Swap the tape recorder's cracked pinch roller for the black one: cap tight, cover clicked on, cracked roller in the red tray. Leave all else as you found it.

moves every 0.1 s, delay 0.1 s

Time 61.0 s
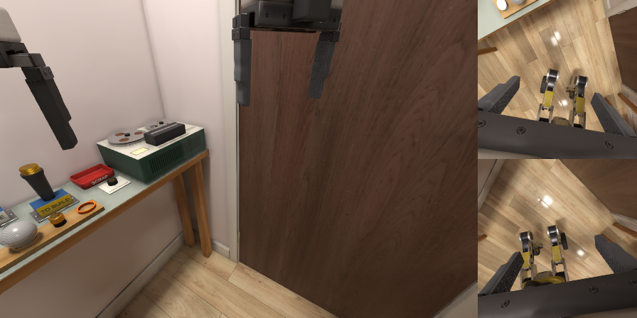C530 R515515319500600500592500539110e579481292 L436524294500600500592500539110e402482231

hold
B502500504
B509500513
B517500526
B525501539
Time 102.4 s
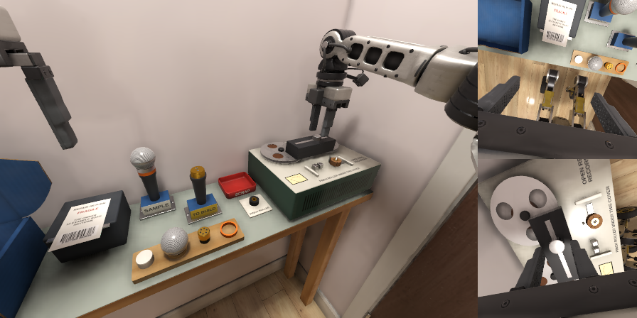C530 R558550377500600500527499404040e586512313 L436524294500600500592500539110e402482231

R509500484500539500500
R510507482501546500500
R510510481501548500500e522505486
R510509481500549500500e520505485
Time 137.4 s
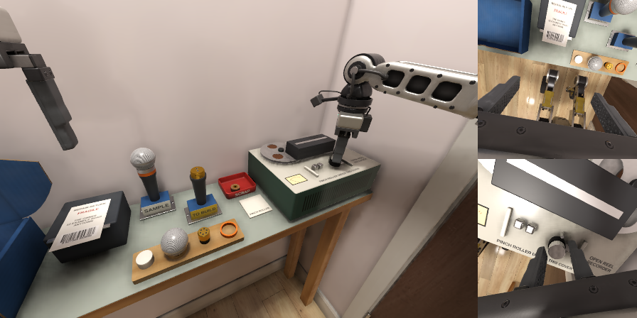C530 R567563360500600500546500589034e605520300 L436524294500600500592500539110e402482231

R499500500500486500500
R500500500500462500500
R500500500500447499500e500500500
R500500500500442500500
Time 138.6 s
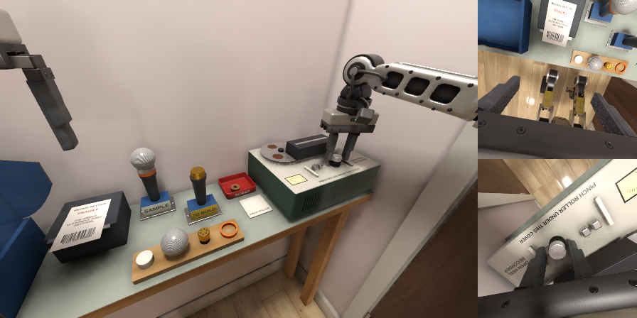C530 R567563360500600500403500477034e605521301 L436525294500600500592500539110e402483231

R500501500500442500500
R500500500500441500500
R500500500500441500500e499499501
R500500500500441500500
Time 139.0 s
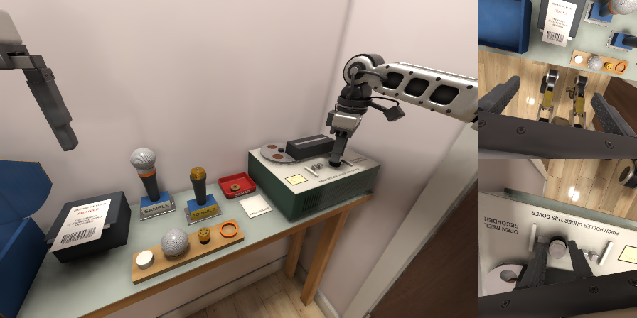C530 R567563360500600500447500415034e605522301 L436525294500600500592500539110e402483231

R500500500500441500500
R500500500500442499500
R500500500500442499500e499499501
R500500500499441500500
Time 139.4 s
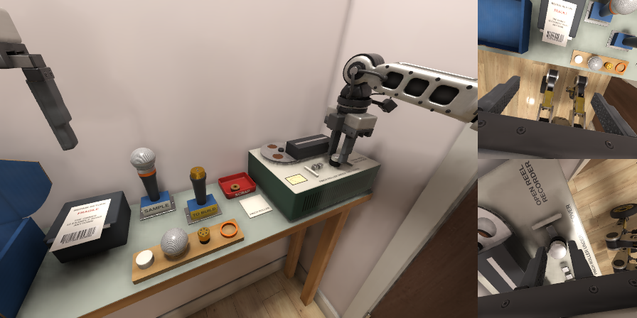C530 R567563360500600500532500405034e605523301 L436524294500600500592500539110e402482231

R500500500499441500500
R500500500500441500500
R500500500500441500500e500499500
R500500500500442500500
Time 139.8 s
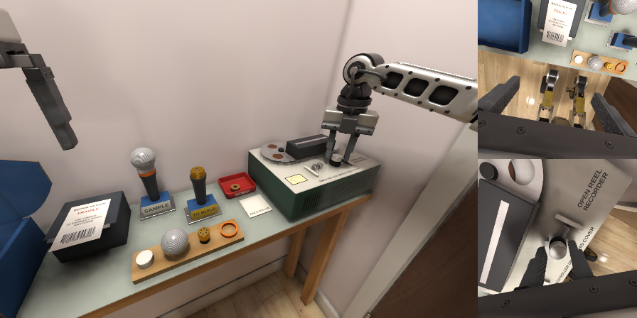C530 R567563360500600500594500467034e605523301 L436524294500600500592500539110e402483231

R500500500500455500500
R500501500499478500500
R500500500500495500466
hold
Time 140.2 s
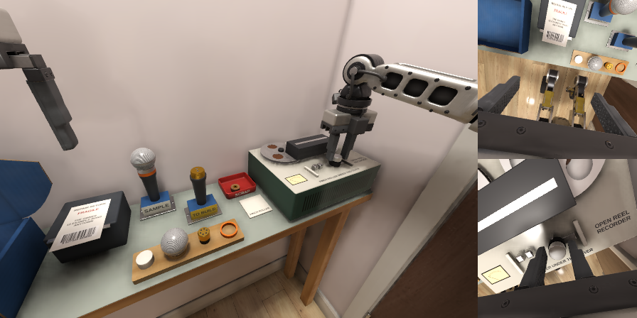C530 R567563360500600500598500518034e605523301 L436524294500600500592500539110e402483231

hold
R500499500500500500500
R500499500500513500500
R500499500500537500500
R500499500500553500500e500497499
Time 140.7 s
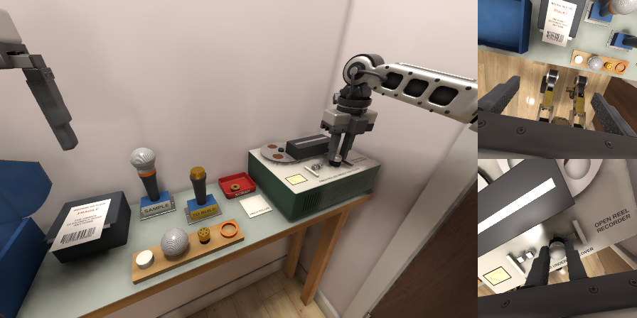C530 R567563360500600500599500510024e605523301 L436524294500600500592500539110e402483231

R500499500500558500500
R500499500500559500500
R500499500500559500500
R499499500501559500500e500497499
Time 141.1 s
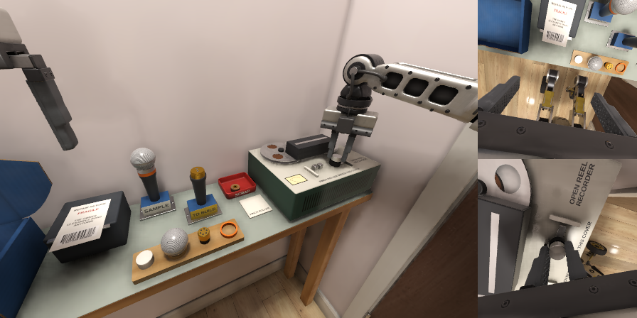C530 R567563360500600500565500424024e605523301 L436524294500600500592500539110e402483231

R499499500501559500500
R499499500500558500500
R499499500500558500500
R499499501501559500500e500497499
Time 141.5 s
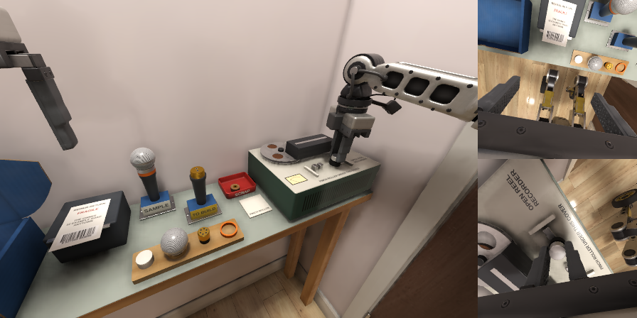C530 R567563360500600499482499402024e605522301 L436524294500600500592500539110e402482231

R499499501501559500500
R499499501501559500500
R499499501501559500500
R500499501501558500500e499497501
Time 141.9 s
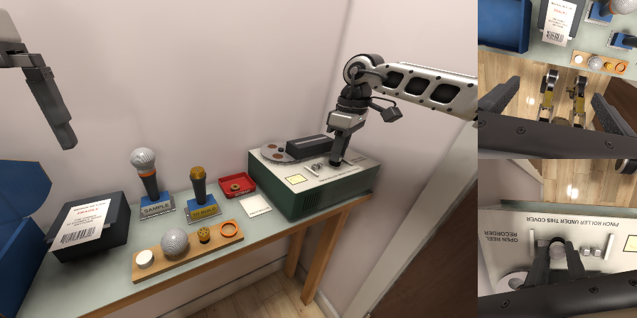C530 R567563360500600499412500453024e605522301 L436524294500600500592500539110e402482231

R500499501501558500500
R500499502501559499500
R500499502500559499500
R500499502501559500500e499496500
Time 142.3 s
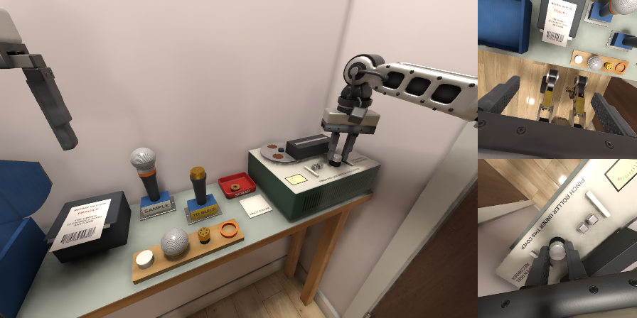C530 R567563360500600500404500528024e605521300 L436524294500600500592500539110e402482231

R500499501501559500500
R500499501500559499500
R501499501500559499500
R501499501501559500500
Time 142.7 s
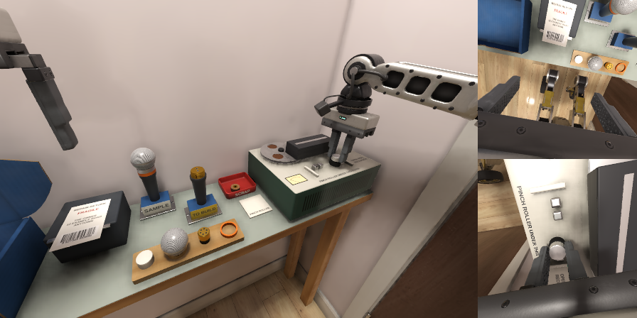C530 R567563360500600500462500593024e605521300 L436524294500600500592500539110e402482231

R501499501501559500500e500496499
R501499501500545500500
R501499501500522500500
hold
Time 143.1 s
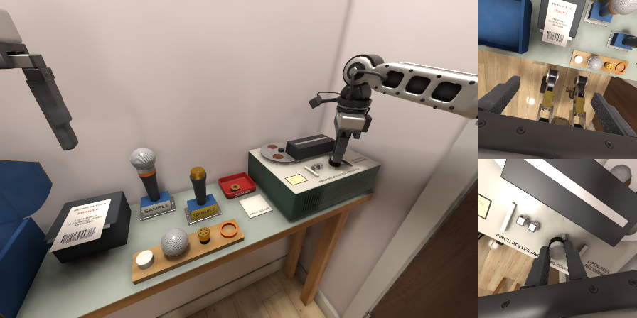C530 R567563360500600500544501590024e605520300 L436524294500600500592500539110e402483231

hold
R501499500500499499510
hold
R501499500500500500500
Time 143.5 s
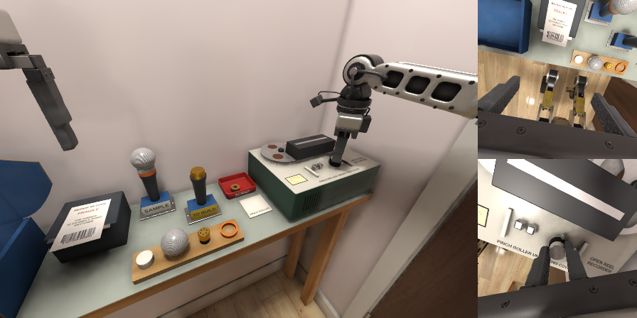C530 R567563360500600500546500589034e605520300 L436524294500600500592500539110e402483231

hold
R500501500500496500500
R500501500500475500500
R500500500500453500500
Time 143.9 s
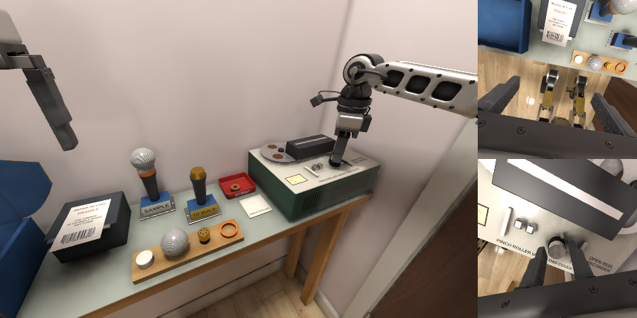C530 R567563360500600500544500590034e605520300 L436524294500600500592500539110e402483231

R500500500500443500500
R500500500500441500500e500500500
R500500500500441500500
R500500500500441500500
